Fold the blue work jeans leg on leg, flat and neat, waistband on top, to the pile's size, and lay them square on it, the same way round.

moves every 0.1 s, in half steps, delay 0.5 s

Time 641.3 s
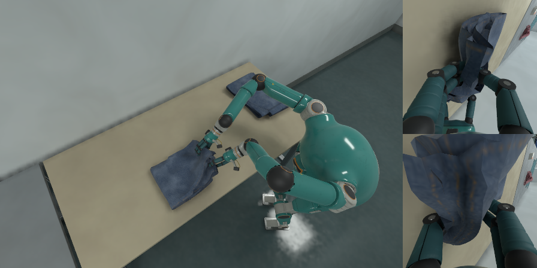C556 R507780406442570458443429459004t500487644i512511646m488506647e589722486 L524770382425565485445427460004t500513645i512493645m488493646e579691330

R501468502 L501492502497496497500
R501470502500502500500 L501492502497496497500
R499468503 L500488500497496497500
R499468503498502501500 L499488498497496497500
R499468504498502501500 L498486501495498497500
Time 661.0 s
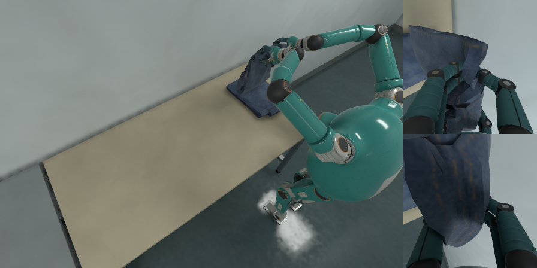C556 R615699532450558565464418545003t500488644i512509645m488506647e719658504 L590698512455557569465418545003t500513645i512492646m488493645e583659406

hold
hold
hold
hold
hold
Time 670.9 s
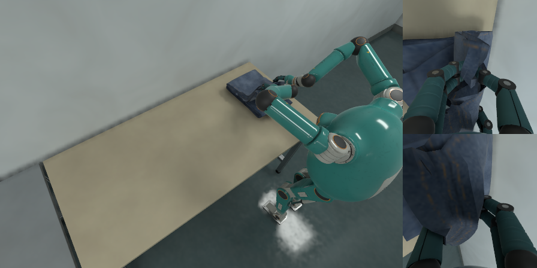C556 R628755517457568560461426555002t500488644i512509645m488506647e713680513 L603754499461568562461427555003t500512644i512492646m488493645e578682415

hold
hold
R499496498
hold
hold
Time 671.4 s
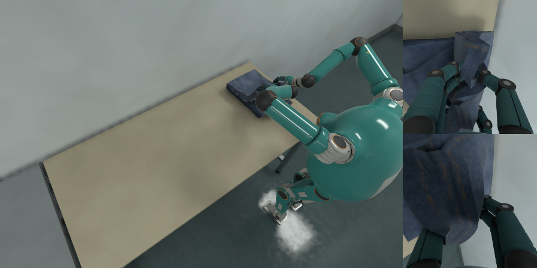C556 R628755517457568560461426555002t500488644i512509645m488506647e713681513 L603755499461568562460427555003t500512644i512492646m488493645e578682415

hold
hold
hold
hold
hold
hold
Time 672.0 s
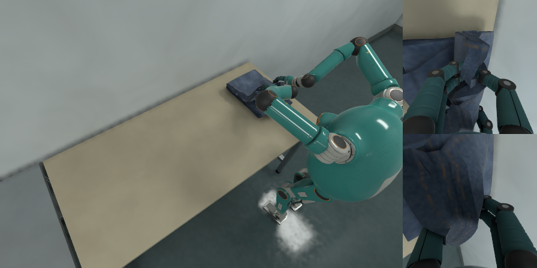C556 R628755517457568560461426555002t500488644i512509645m488506647e713680513 L603755499461568562460427555003t500512644i512492646m488493645e578682415

hold
R501504497 L501504497
R503508497e492500496 L503510497
R505516494 L505516494
R504518492 L504520492
R505526490497502499500 L506526492498500501500
R505528490 L506528492497500499500
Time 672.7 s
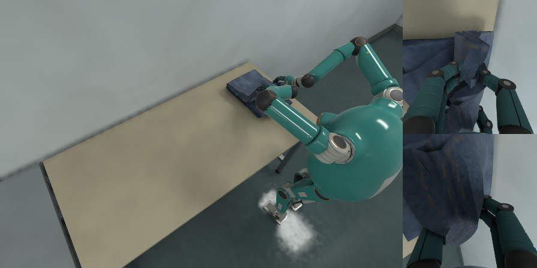C556 R628755517457568560461426555002t500488644i512509645m488506647e713681513 L603755499461568562460427555003t500512644i512492646m488493645e578683415

R507530489497500499500 L505528490
R507530489 L505530490
R505528490497500499500 L507530489498500501500e502514508
R507530489 L507530489497500499500e504512507
R507528489497502499500 L508528491e502514506
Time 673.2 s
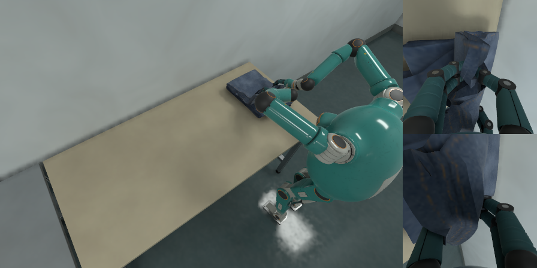C556 R629761515457568559461427556002t500488644i512509645m488506647e711684513 L604761497461569562460427556003t500512644i512492646m488493645e578687417

R507528487 L505528490497502499500
R505528490e489514499 L505528490
R504522492499500498500 L504522492
R502518493 L505518494
R503512495 L503514495497500499500
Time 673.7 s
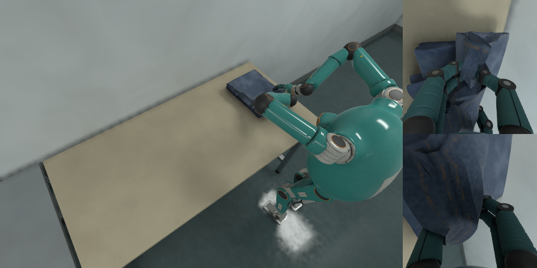C556 R632770512458570558460428557002t500488644i512509645m488506647e710689513 L606770494462570561460428557003t500512644i512492646m488493645e578691418

R501506497
hold
hold
hold
hold
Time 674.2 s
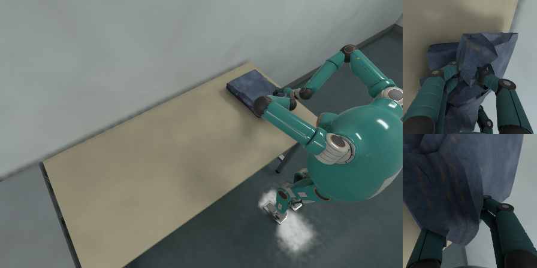C556 R633775510459570558460429557002t500488644i512509645m488506647e708693513 L607775492463571560460429558003t500512644i512492646m488493645e578695419

hold
R498504501t500521489i500486493m500480489 L499502503t500476487i500517491m500517491
Rt500499499i500507500m500505498 L497502503t500500498i500494500m500494500
R497506503t500471503i500530503m500530501 L497504505t500529502i500468502m500467502
R495504506t500462502i500537502m500537501 L497504505t500537502i500460501m500460501
R495504506t500458500i500536500m500537500 L497506505t500542500i500459499m500459499
R499506504t500465497i500521498m500525498 L497506503i500467496m500466496
R501512502497500499500t500468496i500509498m500513498 L498514501t500509499i500471496m500472496
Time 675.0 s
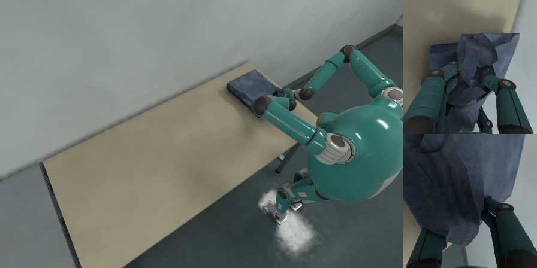C556 R633775510459570558460429558007t500487643i512513645m488509646e708693513 L607775492463571560459429558007t500513644i512488646m488489646e578695419

R501516502t500468496i500502500 L497518499t500499500i500473496m500474496
R502516499t500468496 L499518498i500474496m500475496
R502514499t500467496 L499516498t500497500i500473496m500475497
R501512502t500466496 Li500473496m500476497
R501512502t500465496 L501516496m500476497
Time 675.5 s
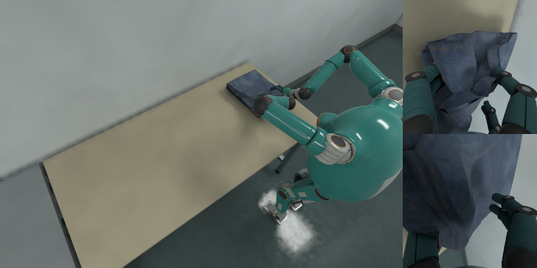C556 R631774512459570559460428557073t500459644i512550646m488549647e708693513 L606774494462570561460429557083t500556645i512457646m488456646e578695419

R502512499t500465495 L501514496i500474496m500476497
Rt500465495 L501514496i500474496
R505514496 L503514495i500475497m500477497
R506514494t500467494 L504514492i500476497
R508516491 L505512490m500479497
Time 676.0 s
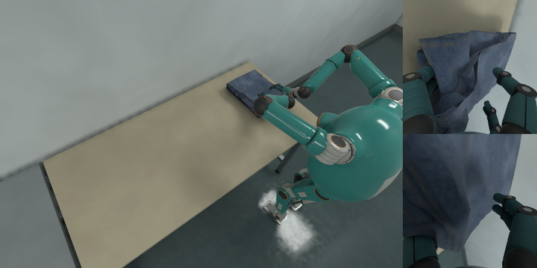C556 R630773513459570558460429557080t500453644i512550647m488551646e708692513 L605773495463570560460429558084t500552645i512451645m488450645e578695419

R511514488t500469493 L509514487i500478497m500480497
R512514486 L510512484i500479497m500482497
R514514485 L509512482m500483498
R514514485 L509512482i500481497m500485498e503502503
R514512485t500474493 L511512482i500483497m500487498
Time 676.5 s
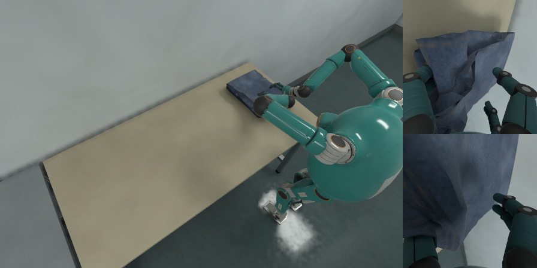C556 R630772513459570558460429557085t500448646i512550647m488551646e708691513 L605772495462570560460429558088t500552645i512447646m488446646e578694418

R516512483t500476493e496500499 L513512481i500485497m500489498
R516512483t500478494 L513510481i500486498m500490498
R516512483t500482495 L512508479i500488498m500492499
R517510482t500484496 L511506480i500489498m500493499
R517510482t500486497 L513506481i500491498m500496499
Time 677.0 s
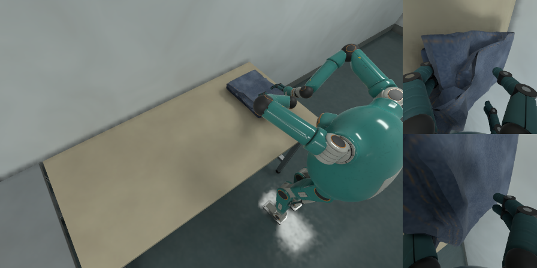C556 R632771510459570558460429557090t500443645i512550647m488551646e709691513 L607771492463570560460429558091t500552645i512444646m488443646e578693418

R517508482t500489498 L513504481i500492498m500497499
R517508482t500492498 L515504481i500495499m500499499
R519508480t500494499 L513502481i500509501m500499500e505498503
R519510480t500497499 L515502481i500513501m500504500
R519510480t500500501 L515500481i500512501m500507501
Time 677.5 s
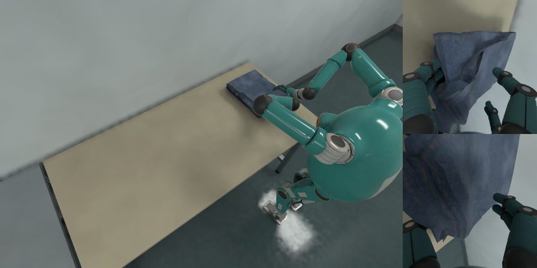C556 R635771506459570558460429558094t500439644i512550647m488551646e709690513 L610771488463571560460429558093t500552645i512442646m488441646e577693418

R515504481t500511502 L514504479m500508501
R515502481t500512502 L513504481
R515504481t500510501e492500496 L515504481m500503500
R513504481 L515504481
R513504481 L513504481
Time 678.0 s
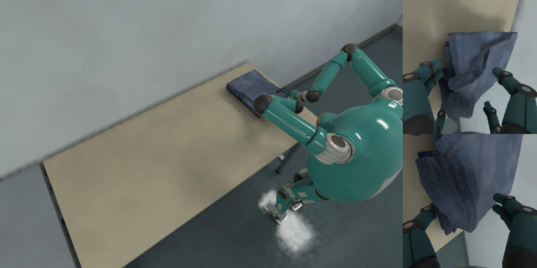C556 R640771501459571558460429558098t500436643i512550647m488551646e709691513 L614771483463571560460429558089t500552645i512447646m488444646e578693419

R514504483 L512504484
R512502484 L512504484e507500508
R510502484 L512502486
R510504486 L510502486
R510504486 L510502486
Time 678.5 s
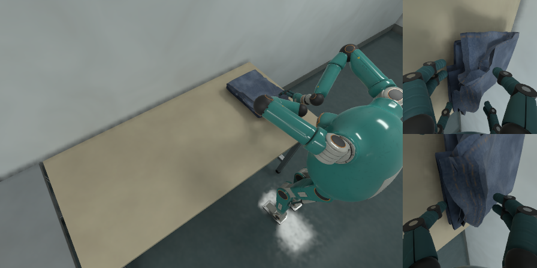C556 R643771496459570558460429558085t500448645i512550647m488551646e707691513 L618771478463571560460429558085t500552645i512449646m488450647e578694419

R509502489 L509504489
R507502489 L508502491
R506502492 L506502492
R505502494e495496497 L506502492
R503502497
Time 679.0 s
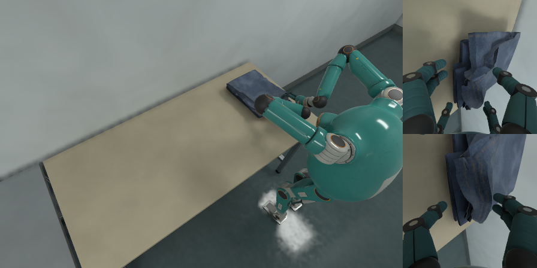C556 R646771492459570558460429558085t500448645i512550647m488551646e706693513 L621771474463571560460429558085t500552645i512449646m488450647e579694421

R501502497 L501502497
hold
hold
hold
hold
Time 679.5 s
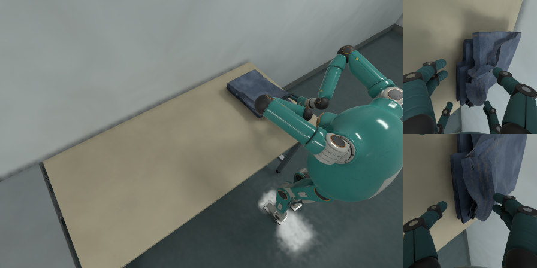C556 R648771490459570558460429558085t500448645i512550647m488551646e705693512 L622771472463571560460429558085t500552645i512449646m488450647e580695421

hold
R502504499
hold
R500502500
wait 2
R503494501 L500496500500498500500
R505488503497500499500 L500490500497498499500
